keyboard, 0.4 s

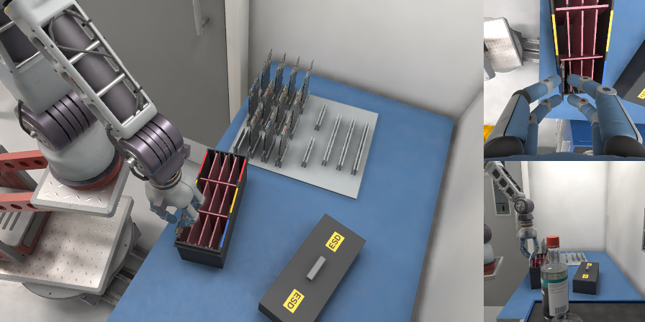R -131 737 347, 5 100 0, 96 -5 -28, 8, tips 18 -12 147, 18 12 147, -18 12 146, -18 -12 146. Base. Camera 916, 0 84 54, 100 0 0

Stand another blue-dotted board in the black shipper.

> d43 r23 w56 e1 j1 ring 0 0 1
